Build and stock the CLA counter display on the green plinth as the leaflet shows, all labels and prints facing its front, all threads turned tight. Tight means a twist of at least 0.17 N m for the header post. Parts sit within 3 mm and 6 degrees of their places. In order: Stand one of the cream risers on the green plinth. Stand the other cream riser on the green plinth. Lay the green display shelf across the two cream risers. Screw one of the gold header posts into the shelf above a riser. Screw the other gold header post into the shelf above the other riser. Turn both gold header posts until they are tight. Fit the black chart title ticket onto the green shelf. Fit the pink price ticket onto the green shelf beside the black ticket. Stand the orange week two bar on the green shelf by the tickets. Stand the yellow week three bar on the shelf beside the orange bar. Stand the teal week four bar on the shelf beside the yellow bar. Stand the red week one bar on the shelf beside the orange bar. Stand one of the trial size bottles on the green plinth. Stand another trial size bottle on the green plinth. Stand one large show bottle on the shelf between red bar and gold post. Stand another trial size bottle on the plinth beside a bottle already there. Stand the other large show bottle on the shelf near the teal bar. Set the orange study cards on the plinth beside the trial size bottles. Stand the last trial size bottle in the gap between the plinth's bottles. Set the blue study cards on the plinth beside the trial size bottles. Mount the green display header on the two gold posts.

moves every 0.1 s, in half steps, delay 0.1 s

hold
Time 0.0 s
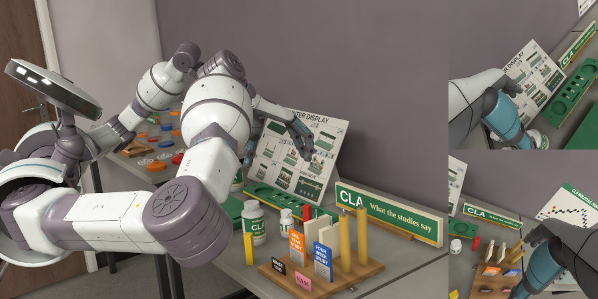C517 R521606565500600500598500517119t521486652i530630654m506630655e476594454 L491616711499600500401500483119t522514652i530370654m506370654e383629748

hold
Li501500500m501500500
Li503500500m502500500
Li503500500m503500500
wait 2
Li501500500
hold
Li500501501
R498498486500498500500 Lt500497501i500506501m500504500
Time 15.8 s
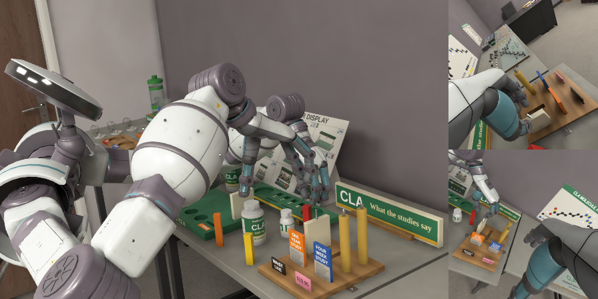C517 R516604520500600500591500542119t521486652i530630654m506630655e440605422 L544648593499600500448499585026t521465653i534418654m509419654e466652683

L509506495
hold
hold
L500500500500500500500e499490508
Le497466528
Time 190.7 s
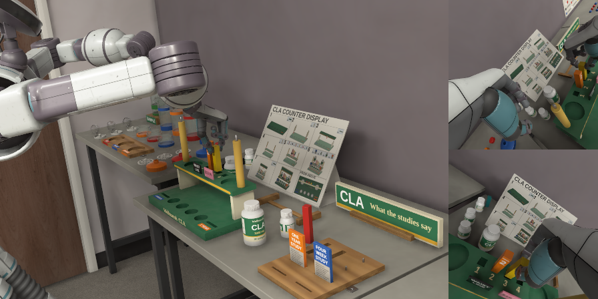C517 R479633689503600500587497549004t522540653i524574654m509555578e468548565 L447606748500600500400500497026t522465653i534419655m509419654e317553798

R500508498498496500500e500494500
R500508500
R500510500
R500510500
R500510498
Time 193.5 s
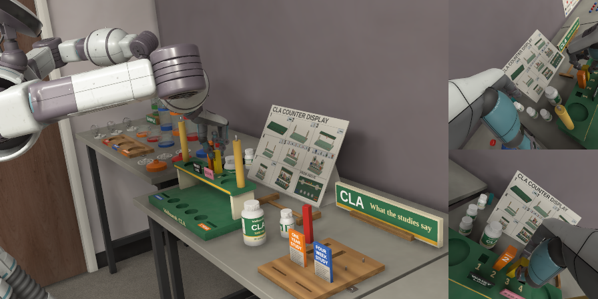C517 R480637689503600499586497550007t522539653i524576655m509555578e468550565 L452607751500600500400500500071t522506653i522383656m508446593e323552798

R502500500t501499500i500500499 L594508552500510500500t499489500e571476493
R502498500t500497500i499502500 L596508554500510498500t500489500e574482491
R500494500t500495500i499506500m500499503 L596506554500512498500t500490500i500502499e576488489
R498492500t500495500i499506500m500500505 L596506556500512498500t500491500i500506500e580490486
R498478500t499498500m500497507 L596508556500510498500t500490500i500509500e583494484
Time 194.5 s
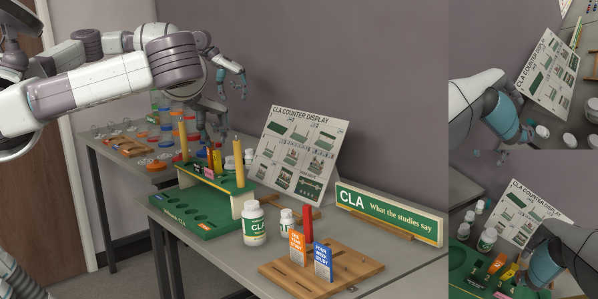C517 R480621686504600500586497550015t521533653i523583654m509554590e465539558 L501611778499600499402499520030t521475654i522406655m508446593e366550789

R515436415500498502500m500500502e472472404 L596516552500510498500t500498499i500506499m500500499e605528453
R518448405e468484397 L593522550502510498500t501488497i502514497m500500497
R519462400e463488395 L566550534t500499500i500502500m501500500
R517468395 L536580521502502498500t500497500i500504500m501500500
R515474395500500502500 L511602511502500498500t500490498i501511498m500500497
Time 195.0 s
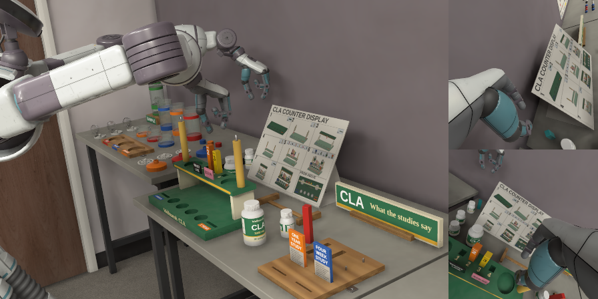C517 R484608663503600500586498551015t521533653i523583654m509554592e456535532 L521619789499600499404499528014t522466653i523418654m509446592e388559778

R515476397e451510395 L501606506t500502500i500498500m499500501e504552499
R517484395498498502500e446512399 L498610502e502550498
R517490393e444516402 L498612500e507550495
R519496396e443524408 L502608498t500503501e509552491
R518500403500500504500e444526418 L502602498e514552488
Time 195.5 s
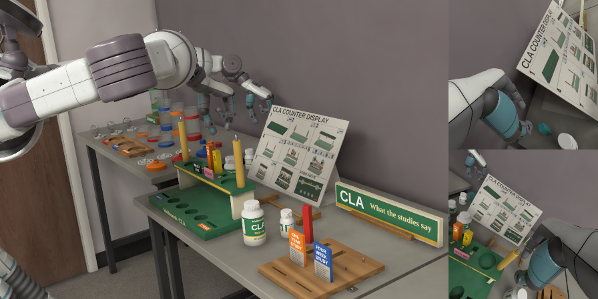C517 R488603634502600500586498552015t521533653i523583654m509554592e442539506 L522649790500600500404500528017t521468653i523416654m508446593e391573776

R513506425e455524438 L500588498e509548489
R508506449e469516460 L500564502e507534491
R503508476 L498538502
R501502494
hold
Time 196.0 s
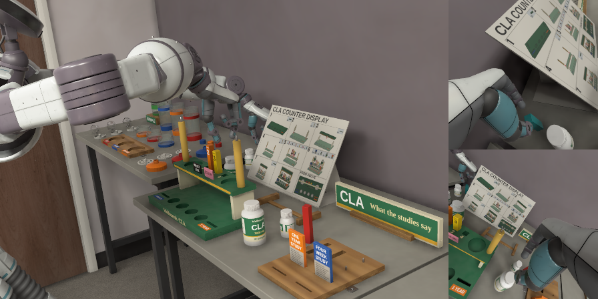C517 R490604622500600500585500552015t521533653i523583654m509554592e435543497 L522663790500600500404500528017t521469653i523416654m508446593e392580774

hold
L500500500
hold
L500504500500508500500
R500500500 L500512500500518500500
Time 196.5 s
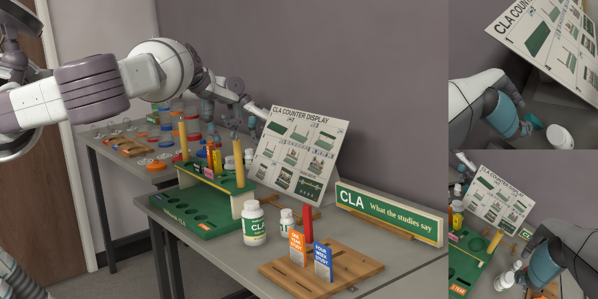C517 R490604622500600500586500552015t521533653i523583654m509554592e435543497 L522663790500600500404500529017t521469653i523416654m508446593e393581774

L500522500500520500500
L500532500500512500500
L500534500
L500530500
L500520500
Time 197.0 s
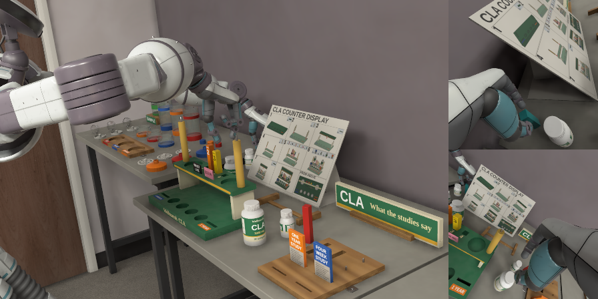C517 R490604622500600500586500552015t521533653i523583654m509554592e435543497 L522671790500600500408500538017t521469653i523416654m508446593e396587770

hold
hold
hold
L500502500t500496500i500501501
Lt500494500i500503501
Li500504500
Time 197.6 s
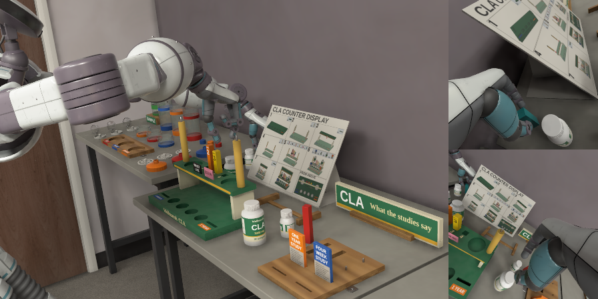C517 R490604622500600500586500552015t521533653i523583654m509554592e435543497 L522672790500600500408500538014t522466653i523417655m508446593e397588769

Lt500495500i500507500
Lt500496500i501506500
Lt500496500i501506500
Lt499500500i500502500
Lt501492497i501509497m500500498
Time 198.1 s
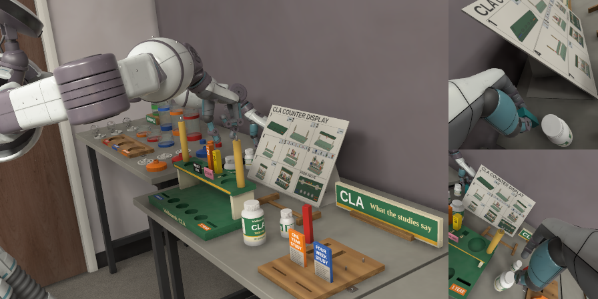C517 R490604622500600500586500552015t521533653i523583654m509554592e435543497 L522672790500600500408500538006t521461654i524423656m508446593e397588769

Lt502483495i503517494m501501496
Lt503477492i504523491
L500486500m500500496
L500460500t503477492m500500496
L500428500m500500496e490454519
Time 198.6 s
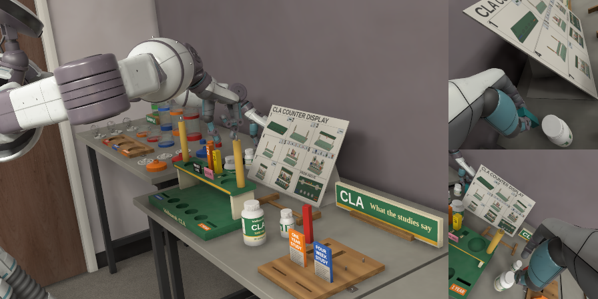C517 R490604622500600500586500552015t521533653i523583654m509554592e435543497 L522669790500600500408500538003t521459653i524425655m509446587e396586770

L500402500m500500496e487440521
L500388500e485438520
L498384500m500500496e486440518
L500384500e490442513
L502380500m500499497e493440507
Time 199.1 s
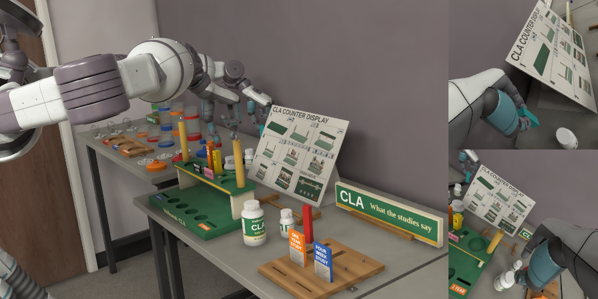C517 R490604622500600500586500552015t521533653i523583654m509554592e435543497 L522641790500600501408500538003t521459653i524425655m509446581e392571775

L496390485500508502500e491450505
L485400460500524500500e493452507
L476420433500540500500m500499498
L469434411498550500500
L464458399498558502500
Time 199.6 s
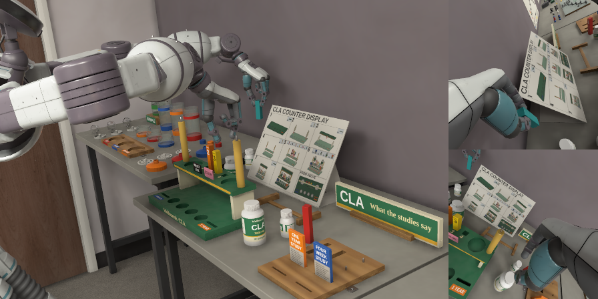C517 R490604622500600500586500552015t521533653i523583654m509554592e435543497 L518618778501600501419500559004t521459653i524425655m509445578e389560777

L463470395500562502500
L463478391500564504500e516494488
L461484388498564504500e522492485
L462488386498564504500
L461490388498564502500
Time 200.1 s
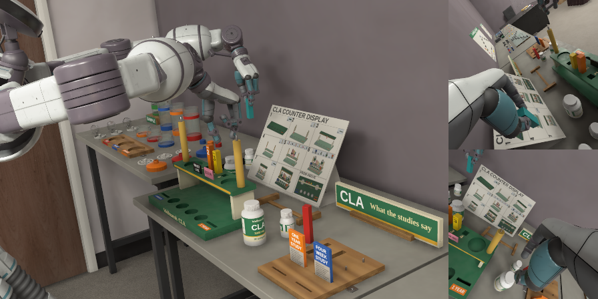C517 R490604622500600500586500552015t521533653i523583654m509554592e435543497 L508611751501600501462500592004t521459653i524425655m509444578e391559776

L462494386498564502500e533502476
L459498388498566504500e534500472
L460500386500566504500t504478493e540500467
L462500386500564502500e543502465
L462502386500564502500e545502461
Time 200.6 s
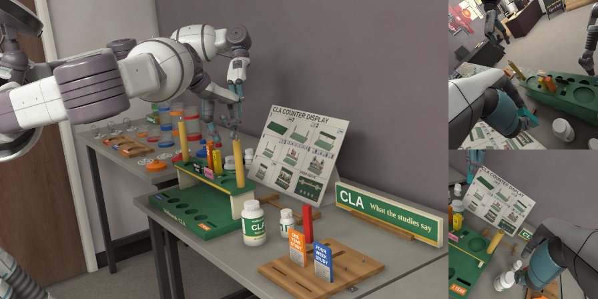C517 R490604622500600499586500552015t521533653i523583654m509554592e435543497 L498610723501600500517499598004t521459653i524425655m509444578e399559770

L462504386500564504500e548502456
L462506384500566504500e551504450
L462506386500566502500e551502448
L462512386500564502500e549504446
L461514388500562502500e550504442
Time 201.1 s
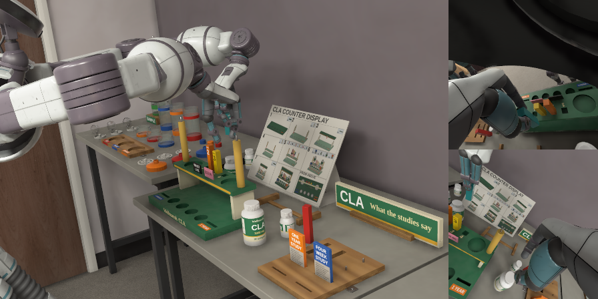C517 R490604622500600499586500552015t521533653i523583654m509554592e435543497 L488611694501600500568499574004t521459653i524425655m509444578e410559758

L469530407500552502500e543512449
L479554441500534502500e529526465
L489584474500516504500e514542484
L499596494t505478492i503521492e505546493
L500598502e500548498
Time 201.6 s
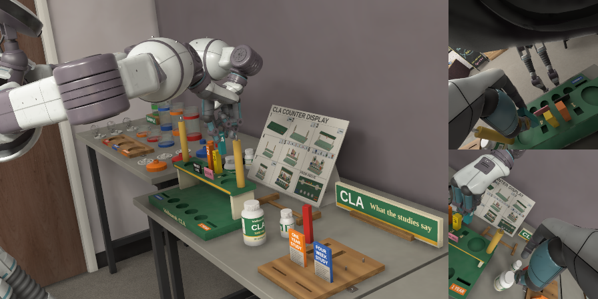C517 R490604622500600500586500552015t521533653i523583654m509554592e435543497 L483627680500600500585500553004t522459653i524425655m509444578e417566750

L500576500e500538500
L500546498e500522500
L498520498
hold
hold
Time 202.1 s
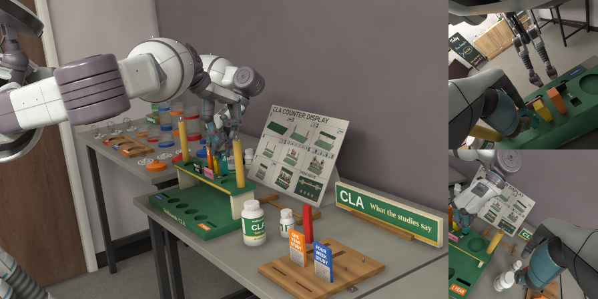C517 R490604622500600500586500552015t521533653i523583654m509554592e435543497 L483638680499600500585501553004t523459653i524425655m509444578e417572750

hold
L504504502496500501500
L504508502492500503500
L504510502494500503500
L500510500
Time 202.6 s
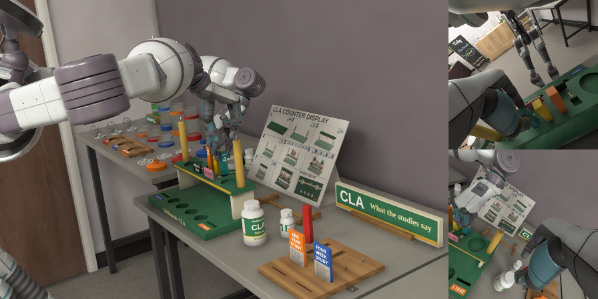C517 R490604622500600500586500552015t521533653i523583654m509554592e435543497 L483639681498600496585504553004t523459653i524425655m509444578e417574750

L500510500
L500512500
hold
hold
L500500500
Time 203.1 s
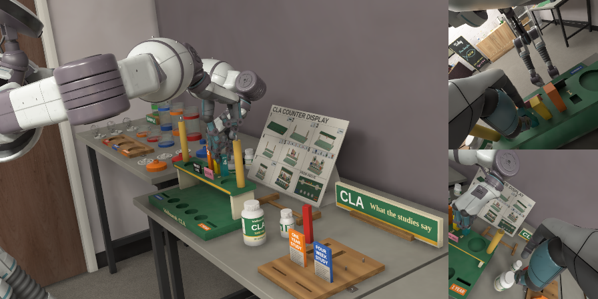C517 R490604622500600500586500552015t521533653i523583654m509554592e435543497 L483641681498600496585504553004t523459653i524425655m509444578e417575750

hold
hold
L500506500
L502512500
hold
hold
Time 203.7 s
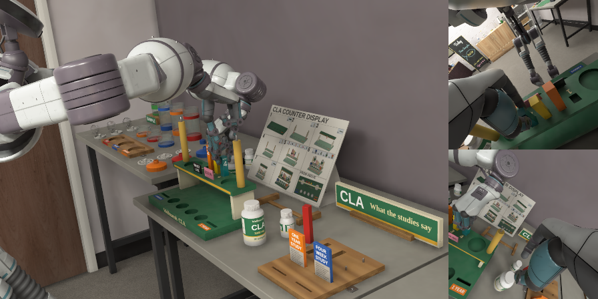C517 R490604622500600500586500552015t521533653i523583654m509554592e435543497 L483643681498600496585504553004t523459653i524425655m509444578e417576749

hold
R519516494500496500500t500498500i500502500 L500502500t502483495i503516495
R541534491500492500500 Lt501494499i501506499
R566556484500488500500 Lt500501500i500499500
R581566482500484500500e510526503 L502500498
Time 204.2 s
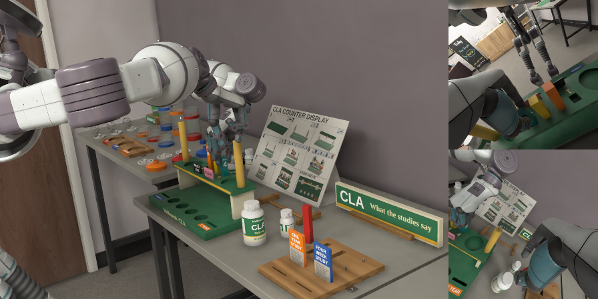C517 R497610620500600499583500556018t521531653i523585654m509554592e436546497 L483643681498600496585504553006t522460653i524424655m509444578e417576749

R587574479502482500500e511526505
R589574479502482498500e516524514 L500498500t501501500i500500499
R587578479500482498500 L498498502t500503500i499498500
R589572481500482498500 L502488500t500506500i499494500m500502503
R587580481500484500500 L498480500t499505500i499494500m500501505
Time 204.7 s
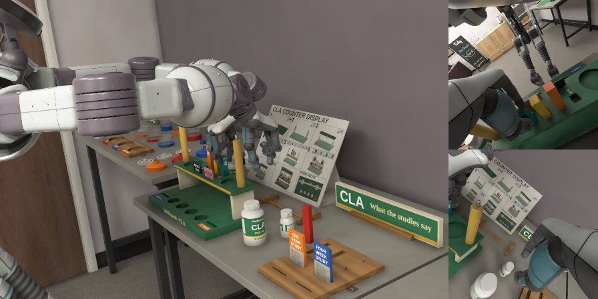C517 R520629615500600499573501569018t521531653i523585654m509554592e441553501 L483642681498600496585504553011t522464653i523421655m509445579e417575749

R587578479502484498500 L500460500t499502500m500501510
R585576480502484498500e530536534 L499434506500492500500i500499500e492466515
R579574480500484498500e530538536 L490426515500482500500m500500504e482462530
R562562486500486498500e526536533 L479428538500462500500m500500503e452464563
R544548489500492498500 L467440556500440500500m500500503e422474589
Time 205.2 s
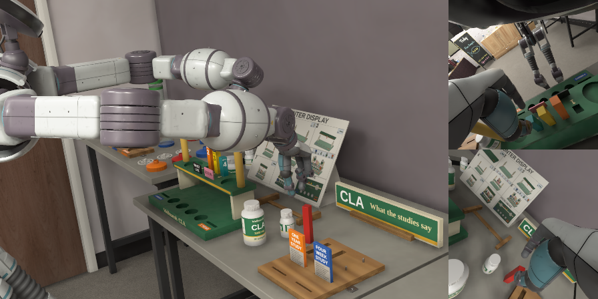C517 R541649609500600500562500579018t521531653i523585654m509554592e449563510 L481626685499600497573503568015t522467653i523417655m509446589e412568756

R523526497500496498500 L459450573500422500500e392478609
L454452581498414500500m500499503e373478613
L451456583498410500500e360480607
L452458581498410500500e353478597
R500500498 L454462579498410500500e353478582
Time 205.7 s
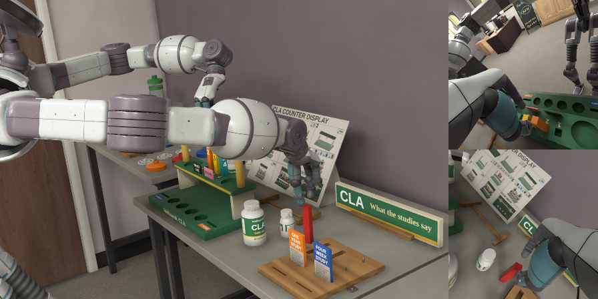C517 R543651609501600500561500579018t521531653i523585654m509554592e450565512 L470614705501600498506502600015t522467653i523417655m509446593e381561782

L456468579498410500500e348480572
L456470581498410500500e354480556
L456470581500410500500e355484546
L454472581500410500500e361484535
L454476579500410500500
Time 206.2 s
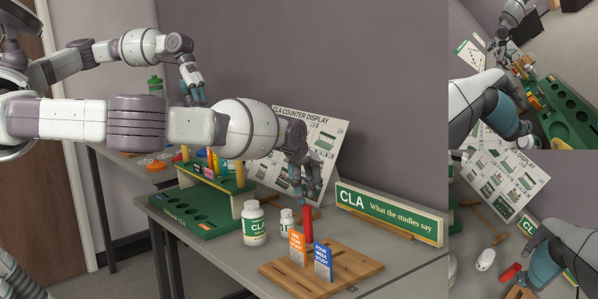C517 R543651609501600500561500579018t521531653i523585654m509554592e450565512 L460607724501600500439501579015t522467653i523417655m509446593e346556796

L456476579500410500500
L456486579500412502500
L458492575500416500500
L463498570502422500500
L471510553502440500500
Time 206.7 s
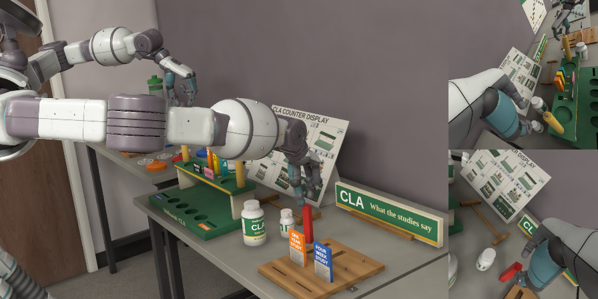C517 R543651609501600500561500579018t521531653i523585654m509554592e450565512 L449604743500600499401500516015t522467653i523417655m509446593e321558799

L481518536502460500500
L492518517502480500500
hold
hold
hold
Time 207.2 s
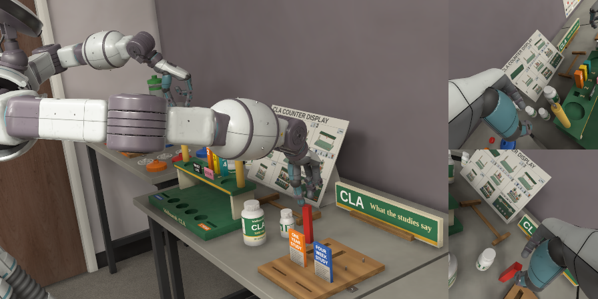C517 R543651609501600500561500579018t521531653i523585654m509554592e450565512 L447606748500600500400500497015t522467653i523417655m509446593e317559799

hold
hold
R500520500
R500538500
R500546500
R502536500
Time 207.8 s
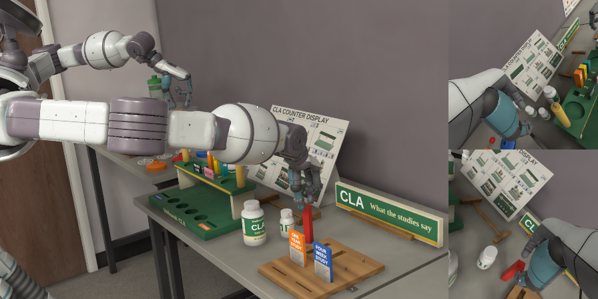C517 R543657609501600500561500579018t521531653i523585654m509554592e451568513 L446606748500600500400500497015t522467653i523417655m509446593e317559799

R500520500
R498508500
hold
hold
Rt501502500
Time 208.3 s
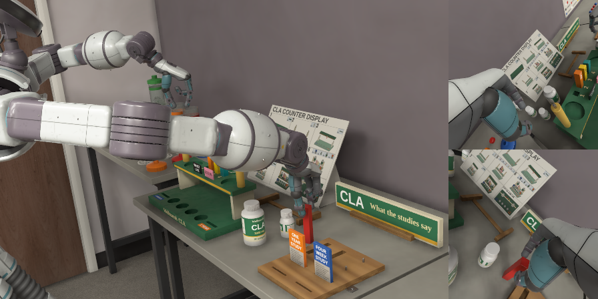C517 R543660609501600500561500579018t521531653i523585654m509554592e451569513 L446606748500600500400500497015t522467653i523417655m509446593e317559799

Rt500505500i500497500
hold
Rt500504500i500497500
Rt500503500i500496500
Rt500503500
Rt500503500i500496500
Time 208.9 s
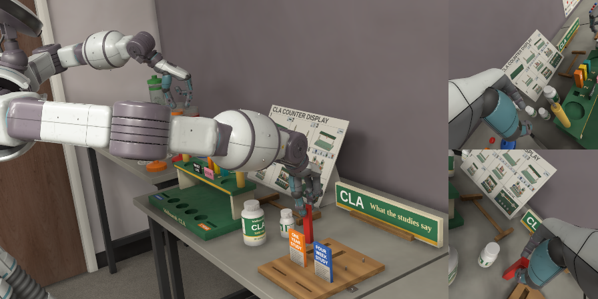C517 R543660609501600500561500579009t521537653i523580655m509554592e451569513 L446606748500600500400500497015t522467653i523417655m509446593e317559799

Rt500503500i500496500
Rt500503500
hold
Rt501511497i502489497m500500497
Rt502519493i503481493m500499496
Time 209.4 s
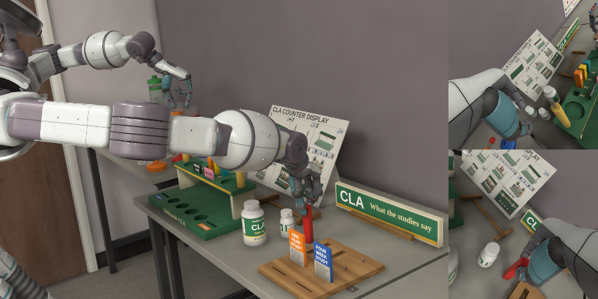C517 R543660609501600500561500579005t521540653i524577655m509554592e451569513 L446606748500600500400500497015t522467653i523417655m509446593e317559799

R500496500t502522492i503479492m500500496
R500474500i504478492m500500496
R500446502t503522493m500500496
R497414506500496500500m500500496e493464489
R490396513500490500500m500500496e493458491 Le500492502
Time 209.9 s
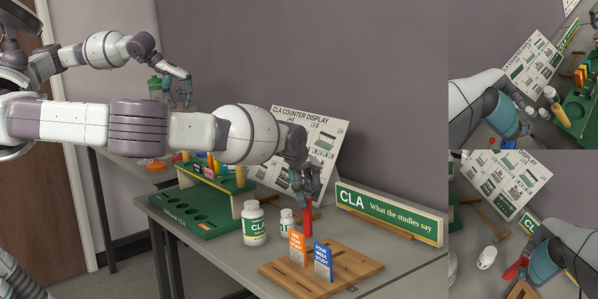C517 R543650609501600500560500580003t521542653i525576654m509554585e450565511 L447606748500600500400500497015t522467653i523417655m509446593e317560799

R485386520500484500500e495462493
R478384528500478500500m500500496e498464500
R471392535500470502500e501468506
R468392544500464502500
R463400552500458502500m500502498
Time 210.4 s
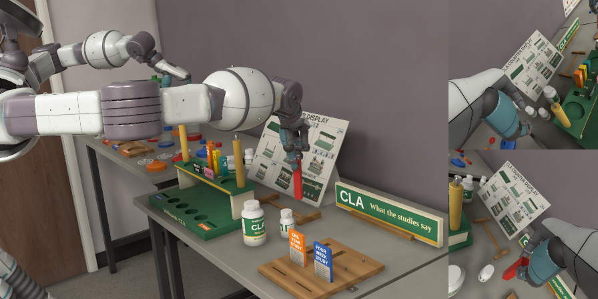C517 R537622617501600500542499591003t521542653i525576654m509554580e449556511 L446606748500600500400500497015t522467653i523417655m509446593e317559799

R459406557500454502500
R454410563500448502500e523476543
R447416568500444502500
R444422574500440502500
R442428577500438502500
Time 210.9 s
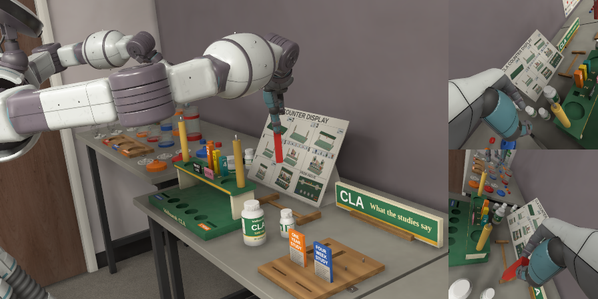C517 R523597635502600500491500600004t521542653i525576654m509556578e455552522 L446606748500600500400500497015t522467653i523417655m509446593e317559799

R440434581500434502500e536482583
R437440583500432502500e537476595
R435446587498430502500e535480605
R433450588498428502500e534484615
R430462592498426502500t505521493e531484625
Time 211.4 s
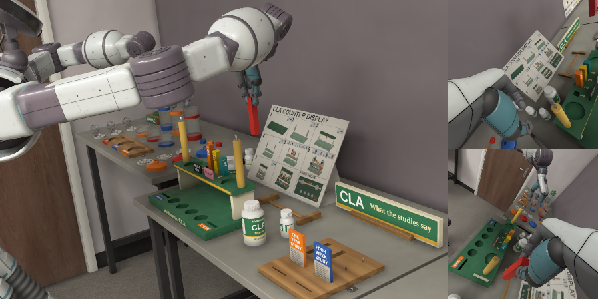C517 R508584654502600501441500581004t521542653i525576654m509556578e464547545 L446606748500600500400500497015t522467653i523417655m509446593e317558799

R432464594498426502500e524484630
R430468596500424502500e517484635
R428480596498422502500e511494640
R426486596498422500500e504492646
R425496598498422500500e496492649
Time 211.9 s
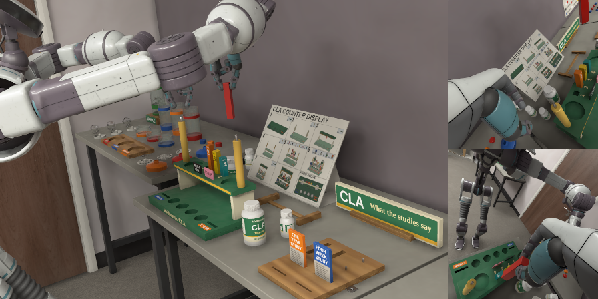C517 R490577677501600501404501527004t522542653i525576654m509556578e468544578 L446606748500600500400500497015t522467653i523417655m509446593e317559799

R425508598498422502500e486496645
R426522596498422500500e480504641
R430540590498426500500e472496626
R438558581498434500500e468484613
R450580562498450500500e475498588
